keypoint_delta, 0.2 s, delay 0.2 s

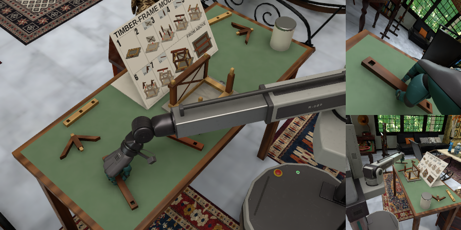R -182 1173 657, -1 100 -1, -86 -1 -51, 3, tips 15 30 122, 16 63 122, 7 32 76, -8 29 69, -16 30 60. Base. Camera 1188, 0 78 63, 100 0 0

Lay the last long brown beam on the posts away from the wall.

R511465515504499499511501506t502511497i502488497m500499495r500499496l500501498 B500500500
